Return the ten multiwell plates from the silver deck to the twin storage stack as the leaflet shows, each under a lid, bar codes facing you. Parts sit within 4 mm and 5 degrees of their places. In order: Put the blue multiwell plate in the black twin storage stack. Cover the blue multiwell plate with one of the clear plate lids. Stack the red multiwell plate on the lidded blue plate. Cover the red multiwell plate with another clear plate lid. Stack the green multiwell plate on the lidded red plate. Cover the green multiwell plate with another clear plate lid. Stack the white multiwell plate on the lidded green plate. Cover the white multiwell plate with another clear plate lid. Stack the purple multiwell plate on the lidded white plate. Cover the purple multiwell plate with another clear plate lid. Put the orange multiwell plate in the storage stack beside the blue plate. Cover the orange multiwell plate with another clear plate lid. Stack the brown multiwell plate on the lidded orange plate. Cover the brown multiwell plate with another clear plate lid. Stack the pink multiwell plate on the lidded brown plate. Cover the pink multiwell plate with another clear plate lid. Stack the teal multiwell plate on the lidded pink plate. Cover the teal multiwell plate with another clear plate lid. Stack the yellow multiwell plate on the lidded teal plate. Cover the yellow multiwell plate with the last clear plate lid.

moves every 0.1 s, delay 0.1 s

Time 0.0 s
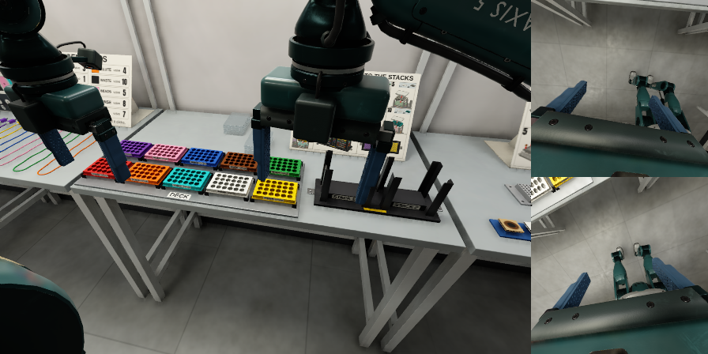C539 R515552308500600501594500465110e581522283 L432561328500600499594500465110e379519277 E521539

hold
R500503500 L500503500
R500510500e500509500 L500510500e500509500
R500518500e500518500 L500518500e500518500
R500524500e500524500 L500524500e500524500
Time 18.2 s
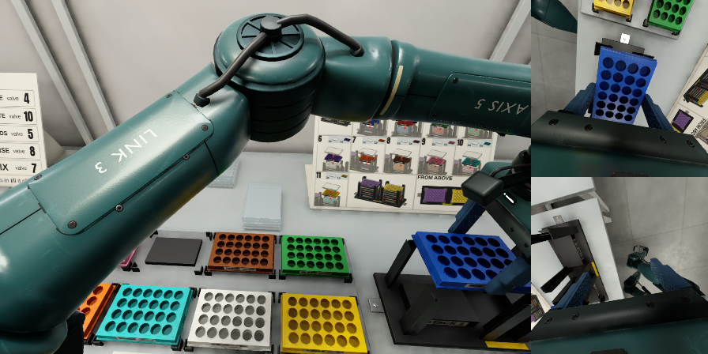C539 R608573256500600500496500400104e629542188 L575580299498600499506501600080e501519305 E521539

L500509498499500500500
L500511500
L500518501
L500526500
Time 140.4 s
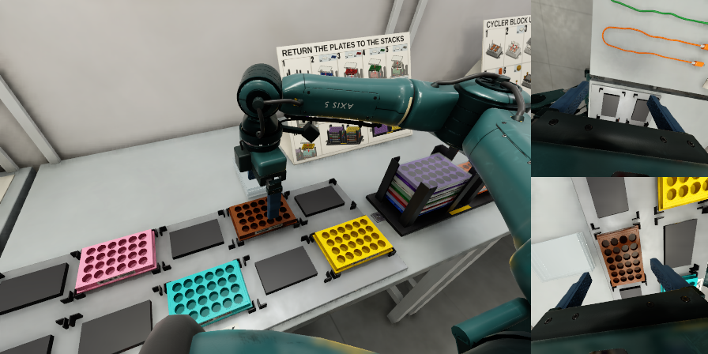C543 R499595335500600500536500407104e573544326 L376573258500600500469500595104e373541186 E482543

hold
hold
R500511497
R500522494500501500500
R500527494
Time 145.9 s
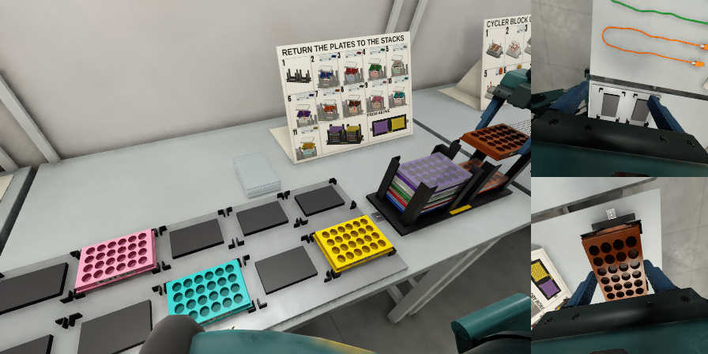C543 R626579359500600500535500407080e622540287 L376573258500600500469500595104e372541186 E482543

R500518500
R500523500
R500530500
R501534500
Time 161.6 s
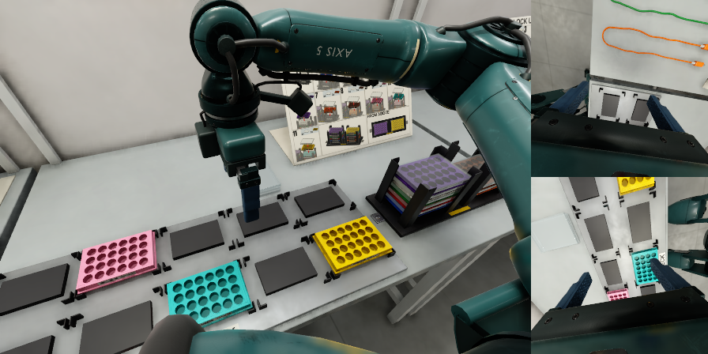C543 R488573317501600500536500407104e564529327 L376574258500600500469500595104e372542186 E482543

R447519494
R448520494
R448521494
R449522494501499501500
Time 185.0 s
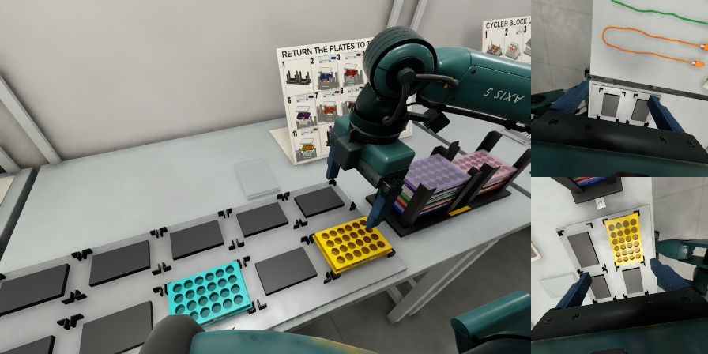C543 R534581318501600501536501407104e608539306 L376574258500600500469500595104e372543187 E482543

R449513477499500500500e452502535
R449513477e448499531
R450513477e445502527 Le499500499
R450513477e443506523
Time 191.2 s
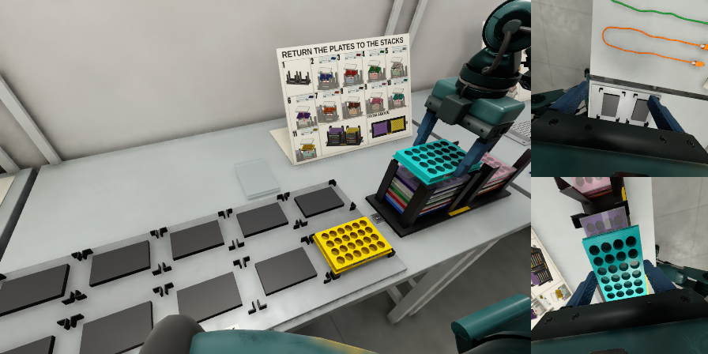C543 R583574340500600500535500407080e625540282 L376574258500600500469500595104e372542186 E482543

R551502523
R551503524
R550503524
R547504523
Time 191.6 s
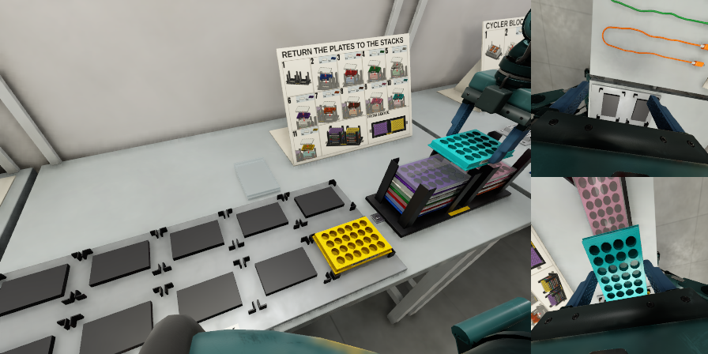C543 R605575349500600499535500406080e625540281 L376574258500600500469500595104e372542186 E482543

R542505520
R531505515
R520503511
R512501508
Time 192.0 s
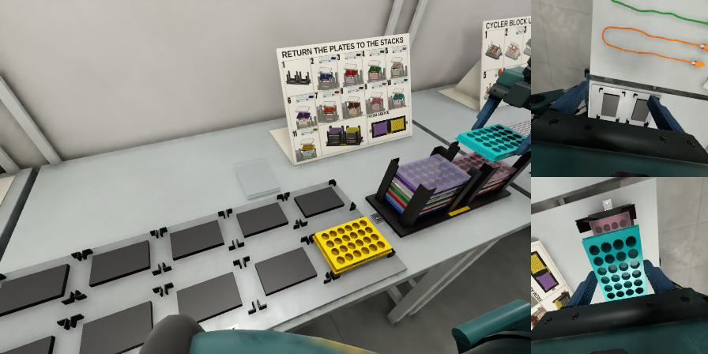C543 R623577357500600499535500406080e623541286 L376574258500600500469500595104e372542186 E482543

R507501505
hold
hold
hold
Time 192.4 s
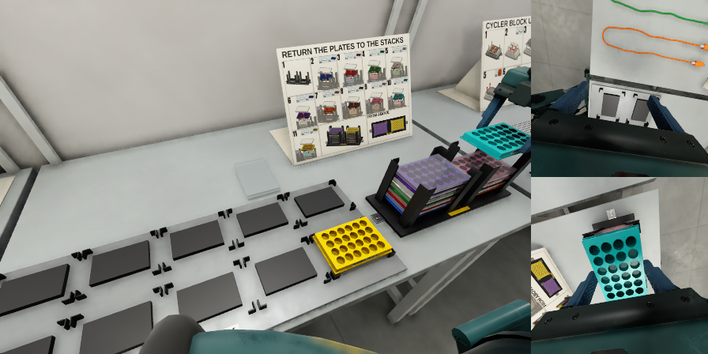C543 R626577359500600500536500407080e622541287 L376574258500600500469500595104e372542186 E482543

hold
hold
R501505500
R501510500
R500513500
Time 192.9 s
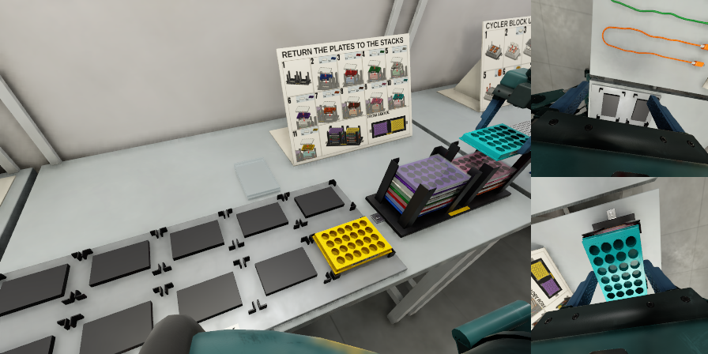C543 R626578359500600500535500407080e622541287 L376574258500600500469500595104e372542186 E482543

R500514500
R500518500
R500522500
R500522500501500500500
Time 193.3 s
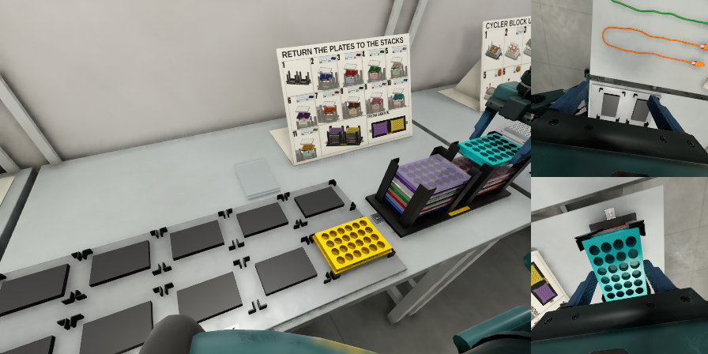C543 R626585359500600500536500407080e623541286 L376574258500600500469500595104e372542186 E482543

R500519500
R500513500
R500508500
hold
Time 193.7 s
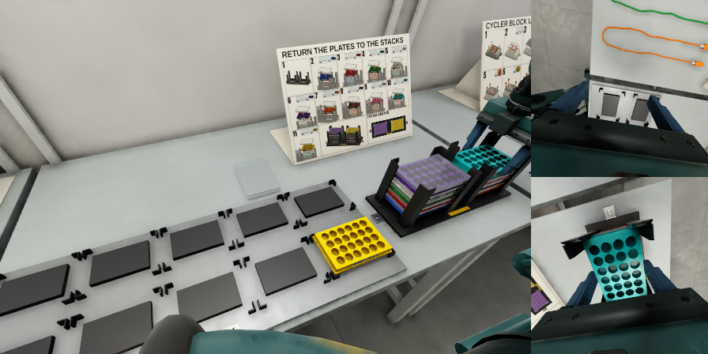C543 R626592359500600501536501407080e623542285 L376574258500600500469500595104e372542186 E482543

R500501500
hold
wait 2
R500500500500500500524
hold
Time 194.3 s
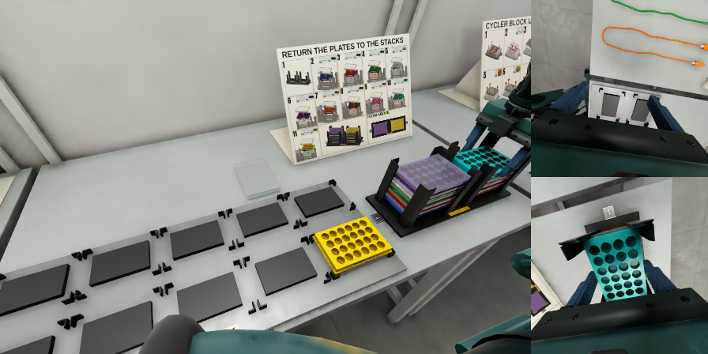C543 R626593359500600500536500407080e623542285 L376574258500600500469500595104e372542186 E482543

hold
hold
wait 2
R500499500
R499489500
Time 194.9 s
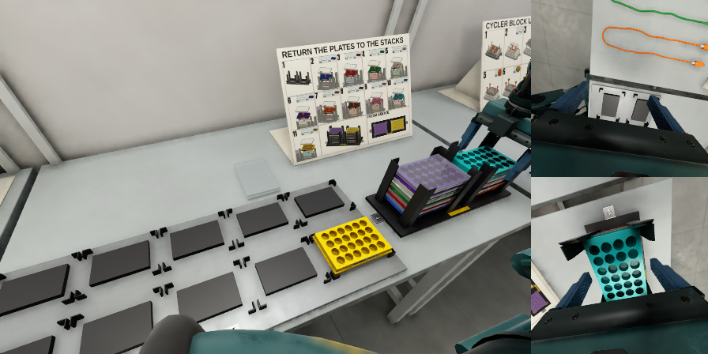C543 R626593359500600500536500407104e623542285 L376574258500600500469500595104e372542186 E482543

R497478500500499500500
R490471501500494500500
R480469502500489500500
R466472504500485500500
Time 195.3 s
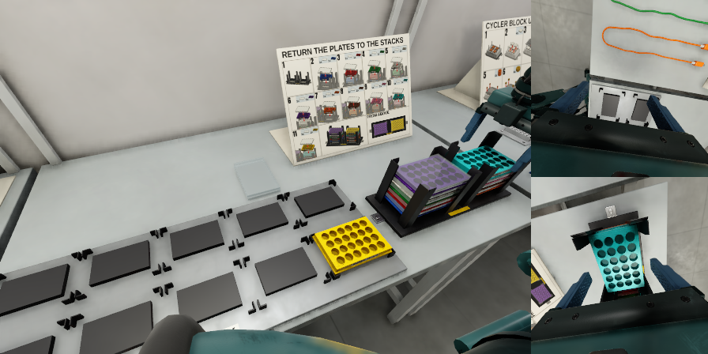C543 R624585359500600500539500408104e623542285 L376574258500600500469500595104e372542186 E482543

R455477504500483500500
R448484504499482500500
R446490504499482500500
R445495505500482501500
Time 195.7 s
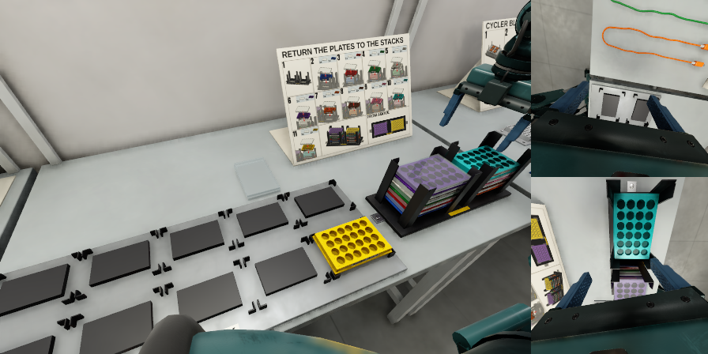C543 R607575361501600501559500419104e620541290 L376574258500600500469500595104e372542187 E482543

R445498505500482501500
R445502504500482500500e486500521
R445504504500482500500e484499522
R445506504500482501500
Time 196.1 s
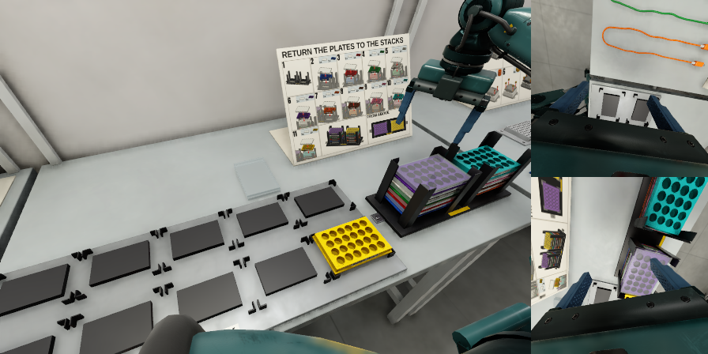C543 R581575363501600501580500441104e613542301 L376574258500600500469500595104e372542186 E482543

R445509504500482501500
R445511504500482500500
R446513504500482500500
R447514504500482500500
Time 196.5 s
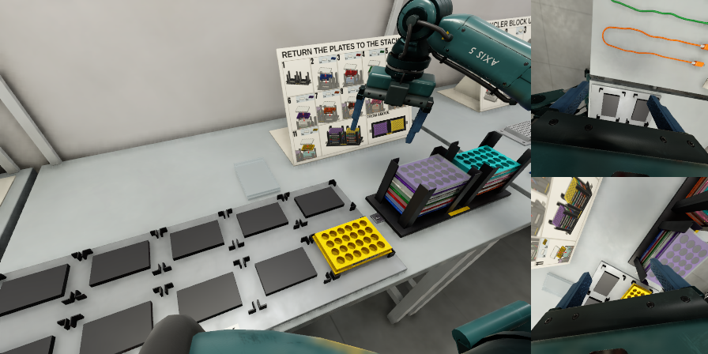C543 R561578365500600501592500461104e606543308 L376574258500600500469500595104e372542186 E482543

R448515504500482500500
R447515504500482501500
R447516504500483501500
R448517504500483500500
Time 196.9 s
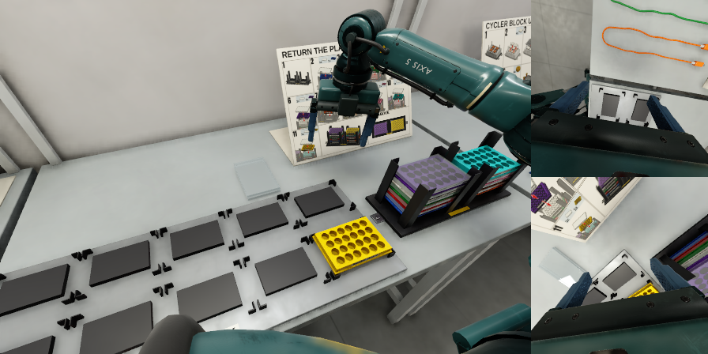C543 R535585367500600500599500490104e589546320 L376574258500600500469500595104e372542186 E482543

R448518504500482500500
R448518504501482500500
R448517504501482500500
R451516504500483501500
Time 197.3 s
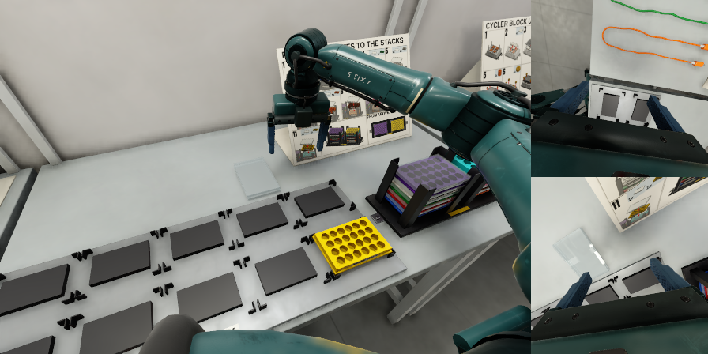C543 R513592368500600500599500516104e571549326 L376574258500600500469500595104e372542186 E482543

R456515503500485501500
R467511502501489500500
R478507502501493500500
R488504502501496501500
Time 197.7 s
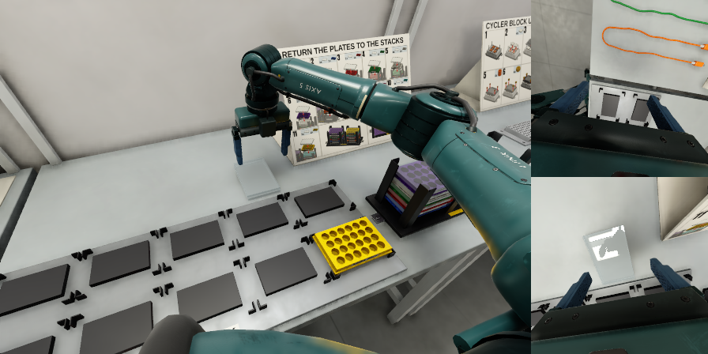C543 R498598369500600500594500534104e559550328 L376574258500600500469500595104e373542186 E482543

R493503501
R497501500500499500500
hold
hold
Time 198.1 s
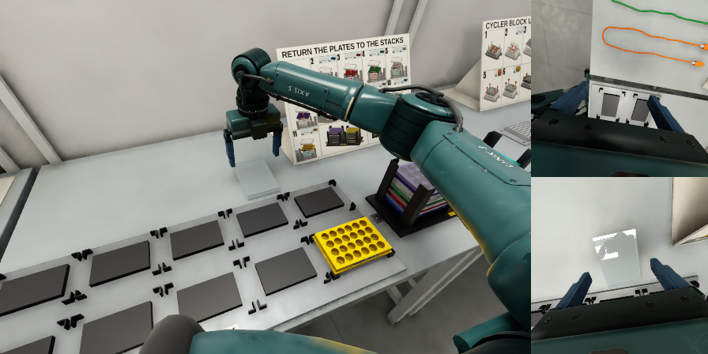C543 R494599370500600500593500538104e556551328 L376574258500600500469500595104e372542186 E482543

R500500500
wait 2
R501511497500502500500
R502523495500504500500
R502527496
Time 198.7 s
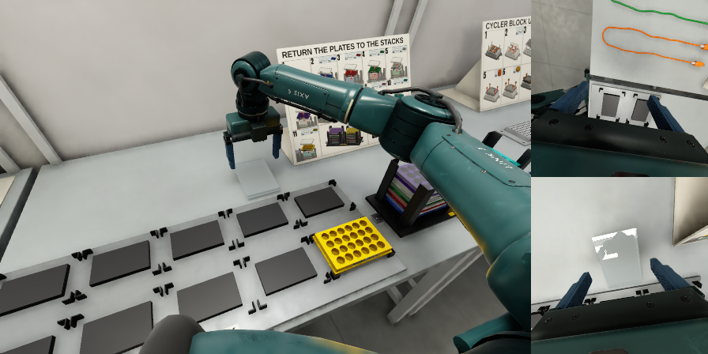C543 R494602369500600500593500536104e556551328 L376574258500600500469500595104e372542186 E482543

R501522498500502500500
R501516499
R500511500
R500506500
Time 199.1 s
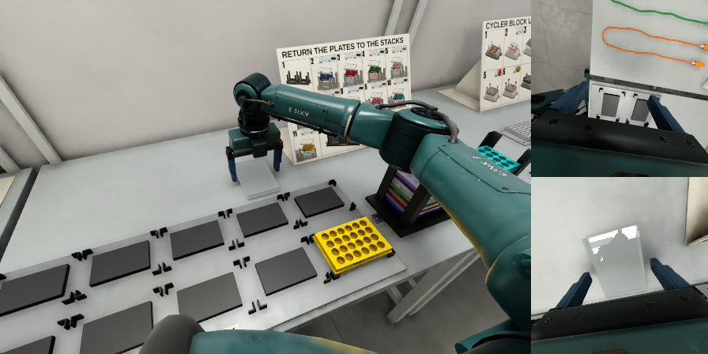C543 R495610368500600500594500533104e557556327 L376574258500600500469500595104e372542186 E482543

hold
hold
R500500500
R500500500500500500472
hold
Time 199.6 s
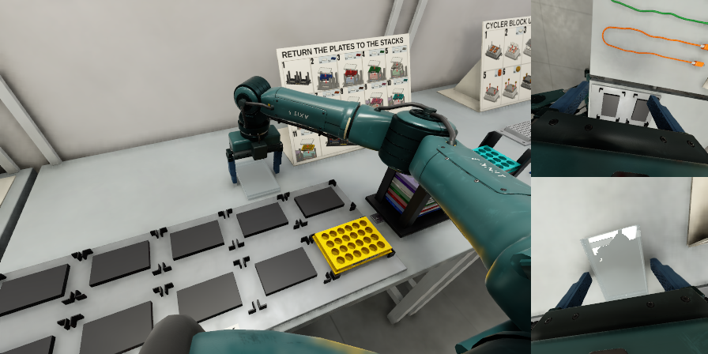C543 R495611368500600500594500533101e557556327 L376574258500600500469500595104e372542186 E482543

hold
hold
hold
hold
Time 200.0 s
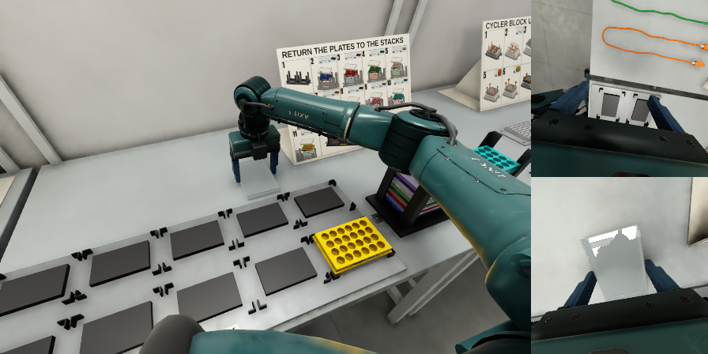C543 R495611368500600500594500533085e557556327 L376574258500600500469500595104e372542186 E482543

R500498500
R501488500
R502476500500501500500
R506467500500506500500
R511462499500511500500
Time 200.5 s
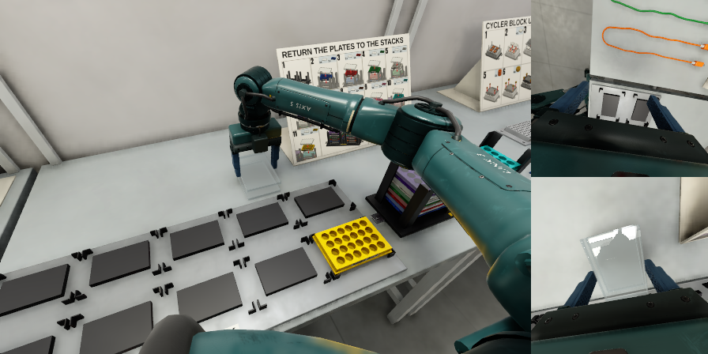C543 R495605368500600500595500532085e558554328 L376574258500600500469500595104e372542186 E482543

R520458498499514500500
R529456498499516500500
R539462498499517500500
R546471497500517500500
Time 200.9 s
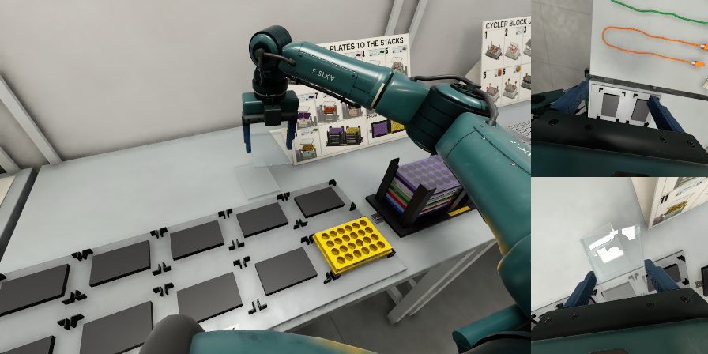C543 R505587368499600500599501511085e565547328 L376574258500600500469500595104e372542186 E482543

R552480497500517500500
R554486497499518499500
R555491496499518499500
R556494496500517500500
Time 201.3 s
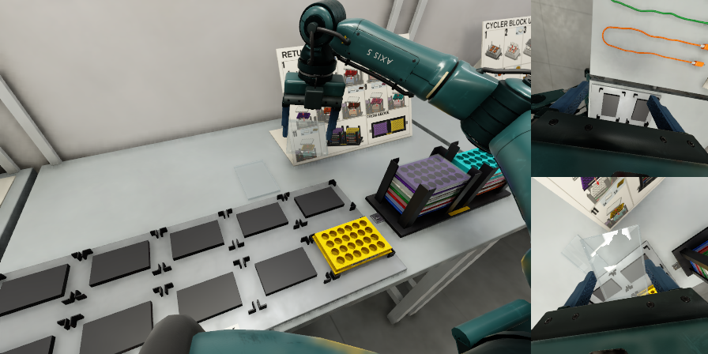C543 R527579366500600500599500485085e582544323 L376574258500600500469500595104e372542186 E482543

R557497497500517500500
R557498497499517500500
R556499496499517500500
R556500496500518500500
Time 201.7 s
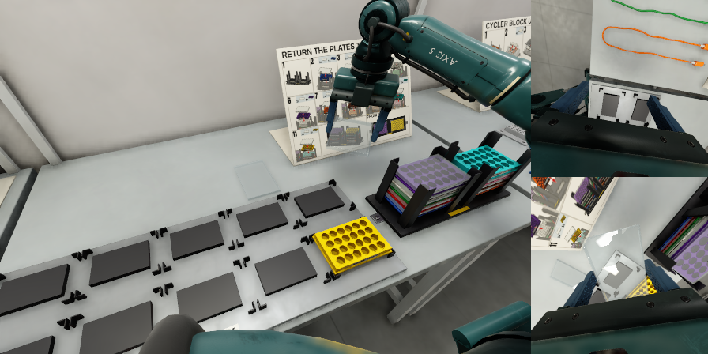C543 R551578365499600500592501461085e599544314 L376574258500600500469500595104e372542186 E482543

R557500496500518499500
R557500497500517499500
R556500497500517500500
R556500497500517500500
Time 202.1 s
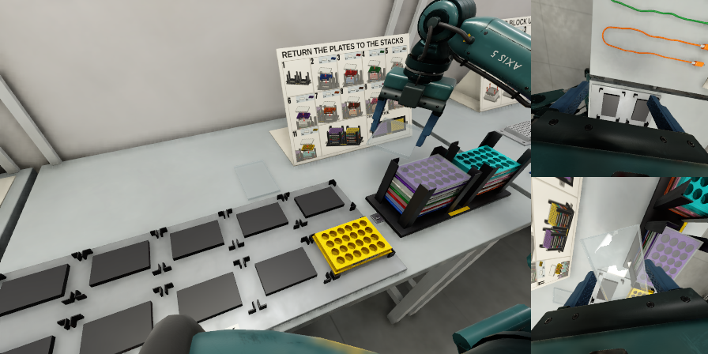C543 R575578363500600500579500439085e611543303 L376574258500600500469500595104e372542186 E482543

R557500496500518500500
R557500496500518499500
R557500496500517499500
R556500497500517499500
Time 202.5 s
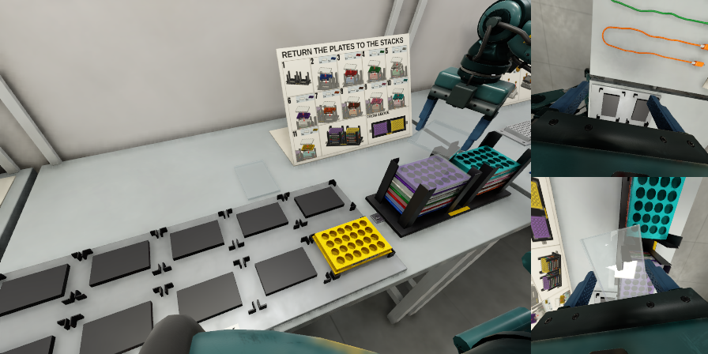C543 R602578361500600500558500419085e620542291 L376574258500600500469500595104e372542186 E482543

R553500497500516500500
R548500497500515500500
R537500497500511499500
R525500498500508499500
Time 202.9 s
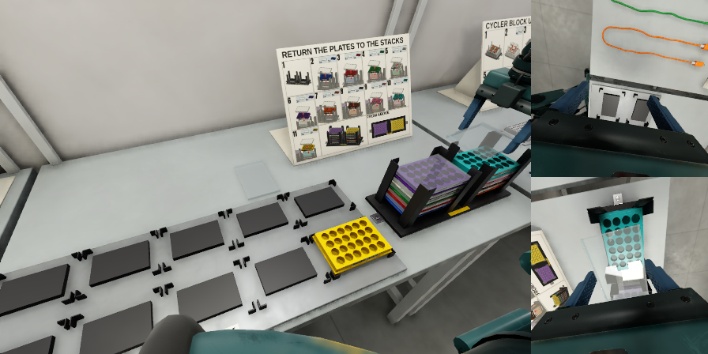C543 R620578360499600500541500409085e622541288 L376574258500600500469500595104e372542186 E482543

R514500499
R508500500500502500500
R504500500
hold
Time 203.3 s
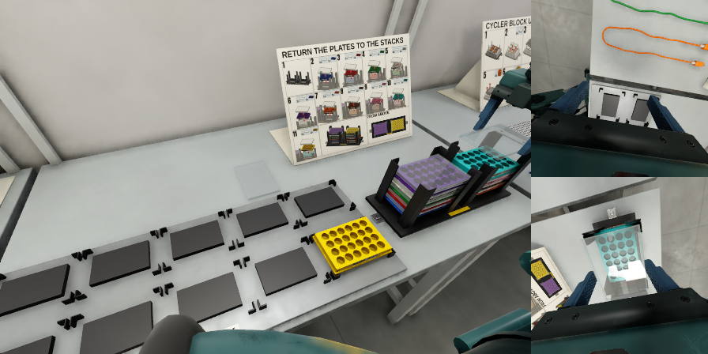C543 R626578359500600500536500407085e622541287 L376574258500600500469500595104e372542186 E482543

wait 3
R500505500
R500510500
R500513500
R500513500
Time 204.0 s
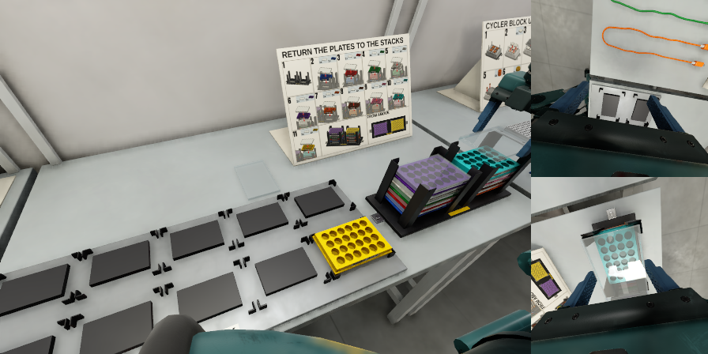C543 R626580359500600500536500407085e622541287 L376574258500600500469500595104e372542186 E482543

R500516500
R500518500
R500519500
R501516500
